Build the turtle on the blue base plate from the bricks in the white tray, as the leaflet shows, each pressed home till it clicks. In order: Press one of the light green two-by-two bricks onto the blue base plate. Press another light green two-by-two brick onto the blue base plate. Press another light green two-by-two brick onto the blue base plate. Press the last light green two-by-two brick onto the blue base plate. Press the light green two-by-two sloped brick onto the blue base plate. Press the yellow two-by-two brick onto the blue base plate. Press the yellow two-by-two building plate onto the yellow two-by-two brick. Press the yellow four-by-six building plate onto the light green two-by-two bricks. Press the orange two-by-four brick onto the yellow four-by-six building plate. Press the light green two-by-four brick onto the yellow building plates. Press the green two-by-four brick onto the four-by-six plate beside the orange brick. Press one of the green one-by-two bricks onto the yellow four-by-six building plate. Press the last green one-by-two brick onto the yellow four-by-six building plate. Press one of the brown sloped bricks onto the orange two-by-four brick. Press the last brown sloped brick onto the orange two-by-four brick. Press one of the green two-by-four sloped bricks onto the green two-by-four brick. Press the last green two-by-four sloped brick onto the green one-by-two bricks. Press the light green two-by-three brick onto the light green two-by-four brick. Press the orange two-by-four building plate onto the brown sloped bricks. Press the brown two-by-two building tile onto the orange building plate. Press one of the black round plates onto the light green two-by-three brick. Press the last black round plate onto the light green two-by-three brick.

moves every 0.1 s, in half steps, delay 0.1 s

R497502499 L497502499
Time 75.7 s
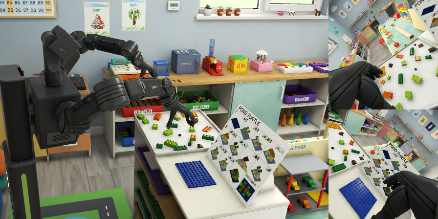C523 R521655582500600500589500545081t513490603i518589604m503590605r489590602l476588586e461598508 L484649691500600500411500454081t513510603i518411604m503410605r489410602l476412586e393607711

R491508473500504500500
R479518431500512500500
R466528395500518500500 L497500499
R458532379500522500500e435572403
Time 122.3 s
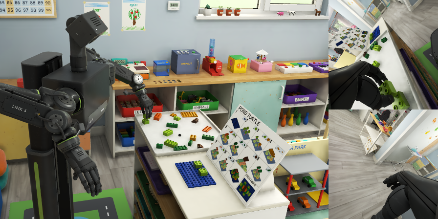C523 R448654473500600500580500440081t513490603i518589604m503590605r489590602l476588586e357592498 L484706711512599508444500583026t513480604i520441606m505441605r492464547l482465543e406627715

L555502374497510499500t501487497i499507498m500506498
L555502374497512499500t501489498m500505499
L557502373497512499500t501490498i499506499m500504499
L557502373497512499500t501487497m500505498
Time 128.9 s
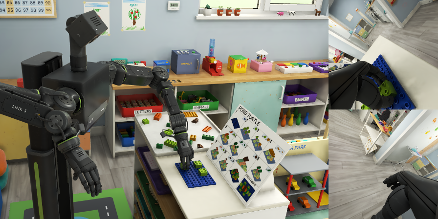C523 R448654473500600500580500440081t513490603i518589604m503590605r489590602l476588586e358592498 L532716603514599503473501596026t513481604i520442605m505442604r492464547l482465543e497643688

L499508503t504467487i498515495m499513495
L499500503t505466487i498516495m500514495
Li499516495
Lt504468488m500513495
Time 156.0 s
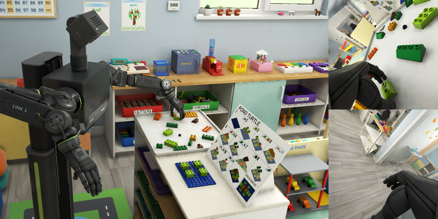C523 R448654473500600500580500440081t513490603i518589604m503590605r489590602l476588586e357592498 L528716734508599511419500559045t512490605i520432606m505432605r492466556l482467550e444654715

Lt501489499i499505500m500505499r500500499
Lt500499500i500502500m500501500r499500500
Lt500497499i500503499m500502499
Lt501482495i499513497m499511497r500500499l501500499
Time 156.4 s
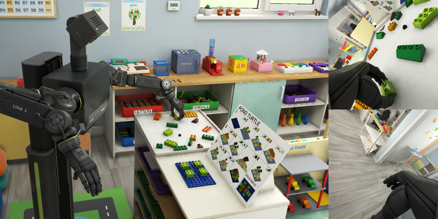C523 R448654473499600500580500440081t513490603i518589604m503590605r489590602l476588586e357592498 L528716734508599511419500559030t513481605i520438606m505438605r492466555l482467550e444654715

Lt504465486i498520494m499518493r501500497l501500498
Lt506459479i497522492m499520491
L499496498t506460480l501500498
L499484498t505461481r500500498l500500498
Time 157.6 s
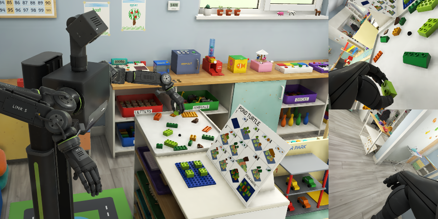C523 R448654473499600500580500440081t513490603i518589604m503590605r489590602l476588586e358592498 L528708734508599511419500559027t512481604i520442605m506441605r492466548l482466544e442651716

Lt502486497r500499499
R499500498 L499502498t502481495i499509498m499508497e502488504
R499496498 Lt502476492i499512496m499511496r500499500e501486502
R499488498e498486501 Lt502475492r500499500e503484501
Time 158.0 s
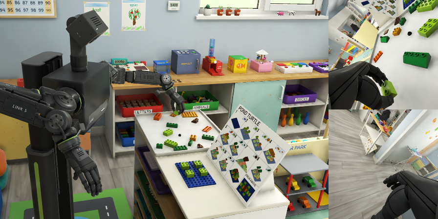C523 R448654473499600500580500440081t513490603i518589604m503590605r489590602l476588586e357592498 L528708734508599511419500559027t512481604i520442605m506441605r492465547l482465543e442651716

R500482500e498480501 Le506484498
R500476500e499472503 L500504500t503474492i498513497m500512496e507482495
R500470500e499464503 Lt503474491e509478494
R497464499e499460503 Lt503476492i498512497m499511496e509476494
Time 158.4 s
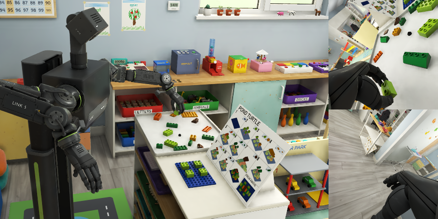C523 R448651473500600500580500440081t513490603i518589604m503590605r489590602l476588586e357589498 L528708734508599511419500559026t512480604i521442605m505441605r492464547l482465543e442648716

R497460499e498454501 Lt503479493i498511497m499510496e510472492
R499456498e498450501 Lt503483495i499509497m499508497e511472491
R499452498e500448500 Lt502485496i499508498m500507498e513472488
R499450498e499446503 Le514474488
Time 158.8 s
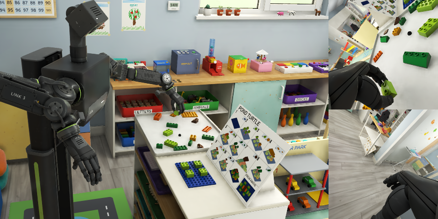C523 R448644473500600500580500440081t513490603i518589604m503590605r489590602l476588586e357582498 L529708734508599511419500559026t513481604i520442605m505441605r492464547l482465543e444644715

R499448498e499446503 Lt502482495i499509498m500508497e516474485
R499448498e499446503 Lt502478493i499511497m499510496e516474485
R500448500e499448503 Lt502476492i498513497m499511496e517476482
R499448498e499448503 Lt502473491i498514496m499512495e518476482
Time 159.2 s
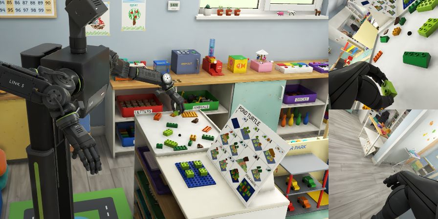C523 R448634473500600500580500440081t513490603i518589604m503590605r489590602l476588586e357573498 L528708734508599511419500559026t513480604i520441605m505441605r492464547l482465543e447640712

R499450498e499448503 Lt503473490m500513495e520476481
R499454498e499448503 Le522474480
R497458499e500450500 Lt502475491m500512496e524474479
R498462501e500452500 L499500498t502476492i499513496m500511496e524474479
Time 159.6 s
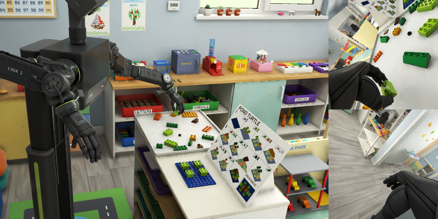C523 R448625473500600500580500440081t513490603i518589604m503590605r489590602l476588586e357564498 L528708734508599511419500559026t513480604i520442605m505442605r492464547l482465543e451637709

R500468500e500458500 Lt502479494i499512497m499510497e522476480
R499474498e500466500 Lt502481495i499510497m499509497e518480486
R499480498e500476500 Lt501484496i499509498m499508498e515484490
R499486498e498484501 L500500500t501485496i499507498m500506498
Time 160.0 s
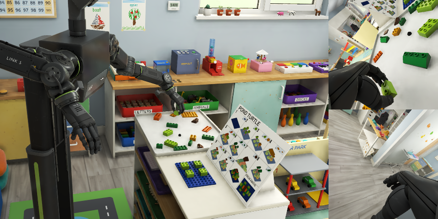C523 R448620473500600500580500440081t513490603i518589604m503590605r489590602l476588586e357557498 L528708734508599511419500559026t512480604i520442605m505441605r492464547l482465543e455633705

R500492500e498490501 Lt501486497
Lt502483495i499508498m500507497
Lt502476493i498512497m500511496
Lt503471490i498514496m500513495
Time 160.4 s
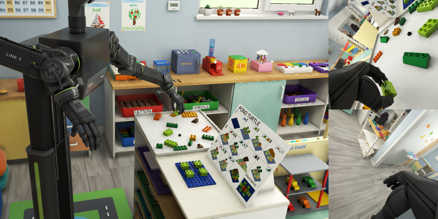C523 R448617473500600500580500440081t513490603i518589604m503590605r489590602l476588586e357555498 L528708734508599511419500559027t512481604i520442605m505441605r492464547l482465543e457632704

R497502499 Lt503468488i498516495m499515494
Lt503470488m499514494
Lt503472490i499515496m499513495
L503500497t503475491i499514496m500512495
L512496482t502478493i499512497m500511496
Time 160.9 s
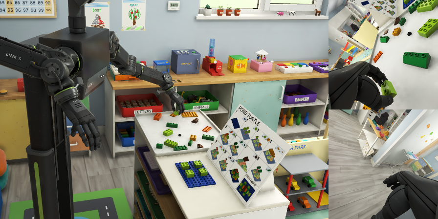C523 R448617473499600500580500440081t513490603i518589604m503590605r489590602l476588586e357555498 L528708734508599511419500559026t512480604i520442605m505441605r492464547l482465543e457632704

L522494463500498500500t502481494i498510497m500509497
L533492437500496500500t502485496i499508498m499507498
L542494416500496500500t502487497i499507498m499506498
L549494398499494498500
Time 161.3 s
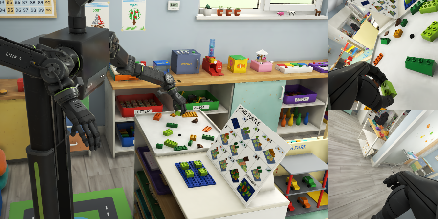C523 R448617473499600500580500440081t513490603i518589604m503590605r489590602l476588586e357555498 L532707729508599512418500558026t512481604i520442605m506441605r492464547l482465543e455632704

L551496387499490498500t502483496i499508498m500507498
L548498379499488498500t502476492i499512497m500510496
L544498374497486499500t503470489i498515496m499513495
L541498371497484499500
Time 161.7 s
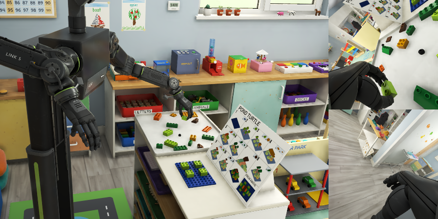C523 R448617473499600500580500440081t513490603i518589604m503590605r489590602l476588586e357555498 L539706714507599512416499554027t513481604i520442605m505441605r492464547l482465543e453632704

L536498371499480498500
L529498370499478498500t503473491i499514496
L524496367499476498500t502476492i499513496m500511496
L518498368499474498500t502479494i499511497m500510497
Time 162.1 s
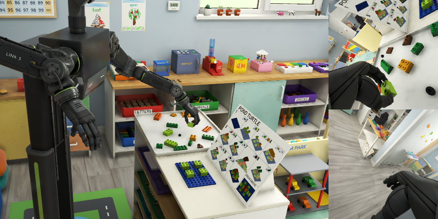C523 R448617473499600500580500440081t513490603i518589604m503590605r489590602l476588586e357555498 L546706690506599513410499544026t512480604i520442605m505442605r492464547l482465543e456635702

L514496369499472498500t502483496i499509498m500508498
L508498370499470498500t501485496i499508498m500507498
L501496370501466497500t501487497i499507499m500506498
L494498369501464497500
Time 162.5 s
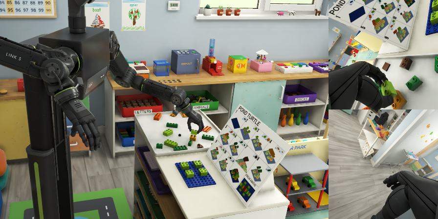C523 R448617473499600500580500440081t513490603i518589604m503590605r489590602l476588586e357555498 L549705667504599513405500530027t512481604i520442605m505441605r492464547l482465543e456646691

L490496368501464497500t502483496i499508498m500507498
L483498369501462497500t502480494i499510497m500509497
L477498369501460497500
L472500371502458499500t502479494i499510497
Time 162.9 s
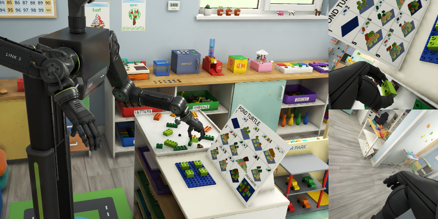C523 R448617473499600500580501440081t513490603i518589604m503590605r489590602l476588586e357555498 L547705645502599514400501509027t512481604i520442605m505441605r492464547l482465543e455657673

L467502375502458499500t502477493i498512497m499511496
L467504386502460499500t502476493
L469512402502464499500
L475524428502472499500t502477493
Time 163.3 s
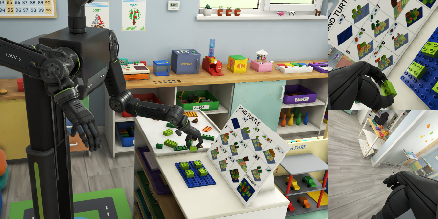C523 R448617473499600500580501440081t513490603i518589604m503590605r489590602l476588586e357555498 L542704624499599515401502485026t512480604i519442605m505441605r492464547l482465543e454663652

L483530453500480500500t502479494i499511497m500510497
L488526477500488500500t502482495i500510497m500509497
Lt502483495m500508497
Lt501484496i499509498
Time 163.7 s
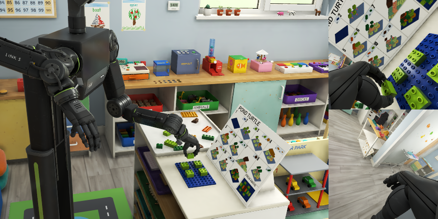C523 R448617473499600500580501440081t513490603i518589604m503590605r489590602l476588586e357555498 L539708614497599516404502472026t512480604i519442605m505441605r492464547l482465543e454663641

Lt502483495
Lt502479494i499510498m500509497
Lt502477493i499511497m500510496
Li499512497
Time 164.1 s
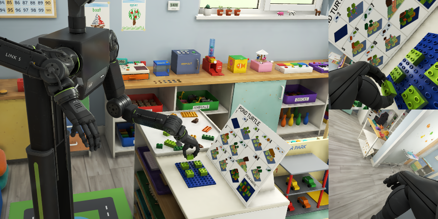C523 R448617473499600500580501440081t513490603i518589604m503590605r489590602l476588586e357555498 L539709613497599516405502470026t512481604i520442606m505441605r492464547l482465543e453663641

hold
L498502505t502478493
hold
Lt503479494i498510497m499509497
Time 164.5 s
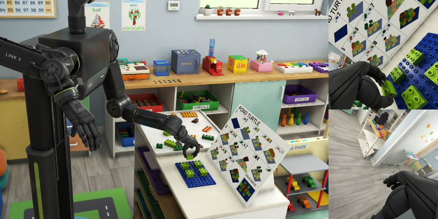C523 R448617473499600500580501440081t513490603i518589604m503590605r489590602l476588586e357555498 L538709613497599516405502470026t512481604i520442605m506442605r492464547l482465543e453663641

hold
hold
L501504502t502480494
L501508502497500499500
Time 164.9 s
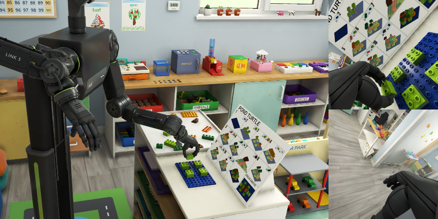C523 R448617473499600500580501440081t513490603i518589604m503590605r489590602l476588586e357555498 L538709613497599516405502470026t512481604i519442605m505442605r492464547l482465543e453663641

L500514500t502478493i499511497
L500522500
L498528501i499512497m500510496
L499528503
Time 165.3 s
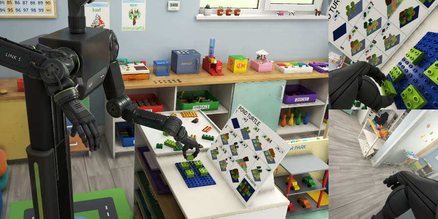C523 R448617473499600500580501440081t513490603i518589604m503590605r489590602l476588586e357555498 L539711613497599515405502470026t512480604i519442605m505441605r492464547l482465543e453663641

L500522500
L501514497
hold
L500506500
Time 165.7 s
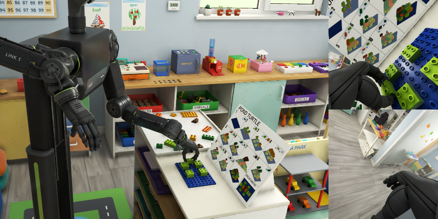C523 R448617473499600500580501440081t513490603i518589604m503590605r489590602l476588586e357555498 L539714613497599515405502470026t512480604i519442605m506442605r492464547l482465543e454663640

hold
L499506503
L498506501
L498508501
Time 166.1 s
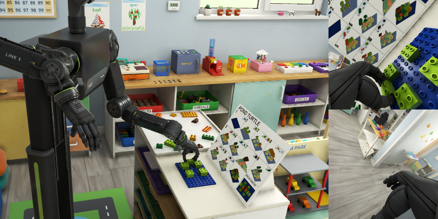C523 R448617473499600500580501440081t513490603i518589604m503590605r489590602l476588586e357555498 L539715613497599515405502470026t512480604i519442605m506442605r492464547l482465543e454663640

hold
hold
L499506503498500501500
hold
hold
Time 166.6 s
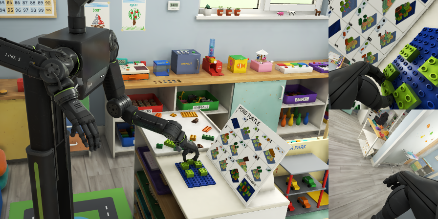C523 R448617473500600500580501440081t513490603i518589604m503590605r489590602l476588586e357555498 L539715613498599514405502470026t512480604i519442605m506441605r492464547l482465543e454663640

hold
L499508503
L499512503
L499516503
L499518503t503477493
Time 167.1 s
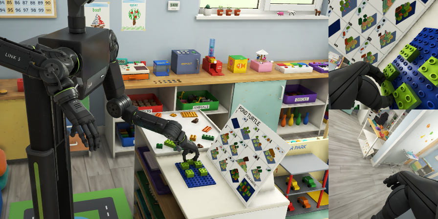C523 R448617473500600500580500440081t513490603i518589604m503590605r489590602l476588586e357555498 L539716613498599514405502470026t512481604i519442605m506442604r492464547l482465543e454663640

L499520503
L499522503t503476493m499511497
L499522503t503476492
L499524503
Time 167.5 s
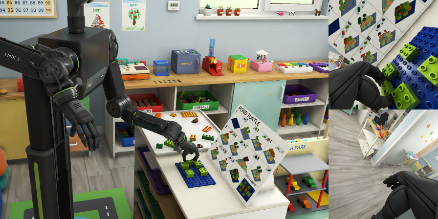C523 R448617473500600500580500440081t513490603i518589604m503590605r489590602l476588586e357555498 L539716613498599514405502470026t511480604i519442605m505442604r492464547l482465543e454663640

L499526503i499513496
L499524503t504474491m500512496
L499514503t504472491i499514496m500513496
L499504503t505469489i499516495m500514495
L499502503t505469488m499515495
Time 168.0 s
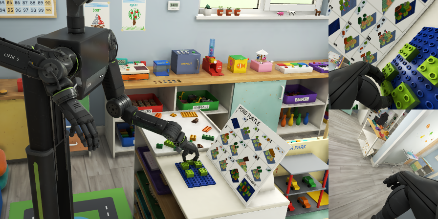C523 R447617473500600500580500440081t513490603i518589604m503590605r489590602l476588586e357555498 L539717613498599514405502470026t511480604i519442605m505442604r492464547l482465543e454663640

Lt504470489i499515495m499514495
Lt503473491i499514496m499512496
Lt503476492i499512497m500511496
Lt503479494i499511498m500509497
Lt502481495i499509498m500508498
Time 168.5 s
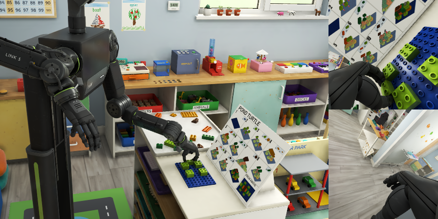C523 R448617473499600500580501440081t513490603i518589604m503590605r489590602l476588586e357555498 L539716613498599514405502470026t512480604i520442605m505442605r492464547l482465543e454663640

Lt501490498i500505499m499504499
Lt500499500i500500499m499500500
Lt500501500i500499500m500499500
Lt500501500i500498500m500499500
Lt500502500i500498500m500498500
Lt500502500i500497500m500498500
Lt500508500i500491500m500492500r500500501l500501503
Lt501507500i501488500r500502505
Li501488500m500495500l500502505
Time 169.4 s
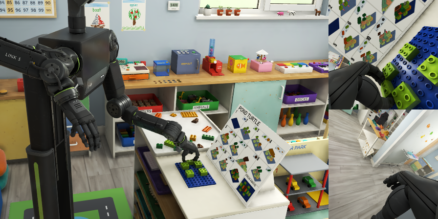C523 R448617473500600500580501440081t513490603i518589604m503590605r489590602l476588586e357555498 L539716613497599514405502470035t512485604i519438605m505437605r492464548l482465543e454663640

L501502502i501492500r500501503
Li500499500r500500502l500500502
Li500503500r500500502l501500501
Lt500499500i500504500l501500501
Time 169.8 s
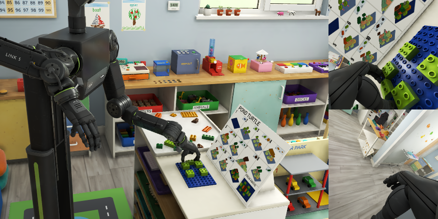C523 R448617473499600500580501440081t513490603i518589604m503590605r489590602l476588586e357555498 L539717613497599514405502470049t513490604i520427605m505432605r492466552l482467548e454663640

Lt500499500r500500502
Ll500500501
L498500501l500500501
L498492501r500500501
L498482501
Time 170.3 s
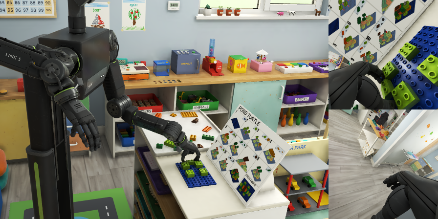C523 R448617473499600500580501440081t513490603i518589604m503590605r489590602l476588586e357555498 L539716613497599514405502470046t513490604i520430605m505432605r492466555l482467550e454663640

L496468506500504500500
L491452515497508499500i500501500
L478450537496516500500
L463460569493528499500e453504597
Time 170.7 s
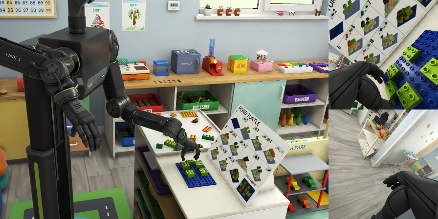C523 R448617473499600500580501440081t513490603i518589604m503590605r489590602l476588586e357555498 L539713613497599514404502471046t513490604i520430605m505432605r492466555l482467550e452663641

L452474599491536499500
L449486620489542500500
L459492629490540502500
L474494633490538502500
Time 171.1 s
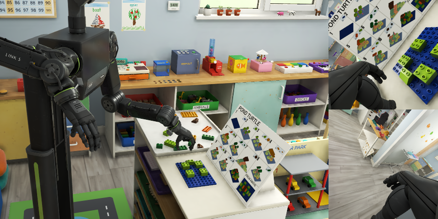C523 R448617473499600500580501440081t513490603i518589604m503590605r489590602l476588586e357555498 L533706624500600510401501486046t513490604i520431605m505432605r492466555l482467550e443663660

L494496634490534502500
L515496632492532501500
L535498628492526501500
L554496623494522500500
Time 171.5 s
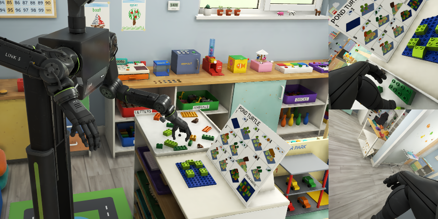C523 R448617473500600500580501440081t513490603i518589604m503590605r489590602l476588586e357555498 L529705649500600504401500511046t513490604i520431605m505432605r492466555l482467550e439654684

L565496612494518502500
L570496599496512502500
L567496581498508501500
L560496564
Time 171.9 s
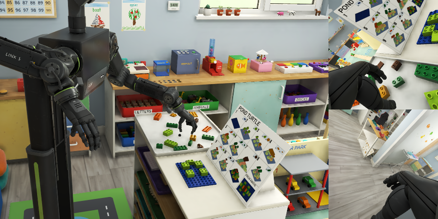C523 R448617473500600500580500440081t513490603i518589604m503590605r489590602l476588586e357555498 L539704668499600500403499523046t513490604i520431605m505432605r492466555l482467550e448643697

L544498545
L526498526
L510500509
hold
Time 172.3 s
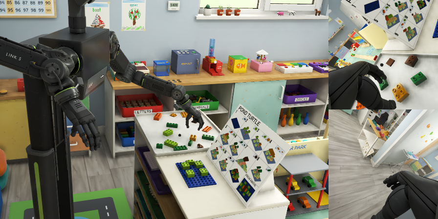C523 R448617473499600500580500440081t513490603i518589604m503590605r489590602l476588586e357555498 L548703677499600500403499524046t513490604i520431605m505432605r492466555l482467550e456640698

hold
hold
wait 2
L499504498
hold
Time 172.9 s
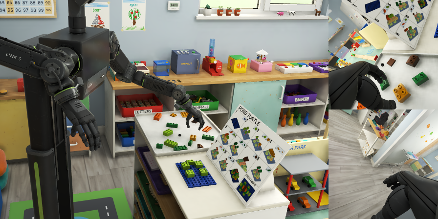C523 R448617473499600500580501440081t513490603i518589604m503590605r489590602l476588586e357555498 L548703677500600500403500524046t513490604i520431605m505432605r492466555l482467550e456640698

L499502498
hold
hold
L496522491499496498500
L495542483499492498500
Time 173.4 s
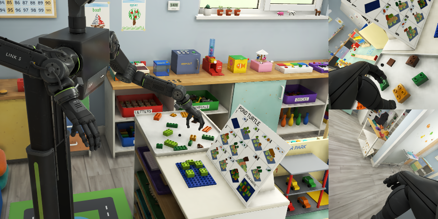C523 R448617473499600500580501440081t513490603i518589604m503590605r489590602l476588586e357555498 L548704676500600500403500524046t513490604i520431605m505432605r492466555l482467550e456640697

L495556483499492498500
L498554490
L498546496500498500500
L498538501
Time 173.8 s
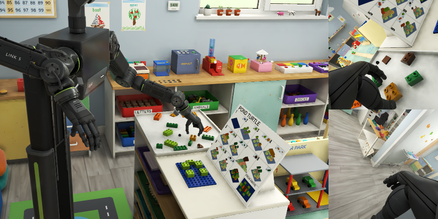C523 R448617473499600500580501440081t513490603i518589604m503590605r489590602l476588586e357555498 L548712674500600500402500521046t513490604i520431605m505432605r492466555l482467550e456644693

L498524501
hold
hold
hold
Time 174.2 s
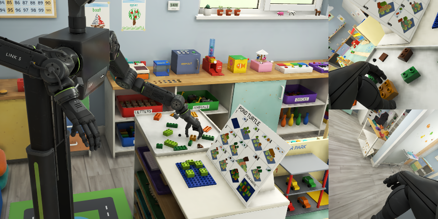C523 R448617473499600500580501440081t513490603i518589604m503590605r489590602l476588586e357555498 L548716674500600500402500520046t513490604i520431605m505432605r492466555l482467550e457645691

hold
hold
hold
L501502502
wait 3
Lt500497500i500503500m500503500
Lt500492500i500508500m500508500
Lt500498500i500504500m500503500
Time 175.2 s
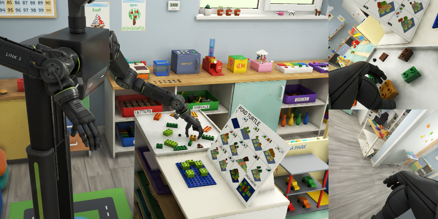C523 R448617473499600500580501440081t513490603i518589604m503590605r489590602l476588586e357555498 L548716674500600500402500520045t513489604i520432605m505432605r492466555l482467550e457645691

Lt501488498i499506499m500505498r500500499l500500499
Lt500499500i500502500m500502500r499500500l501500500
Lt500497500i500504500m500504500r500500501l500500501
Li500501500m500500501l500500501
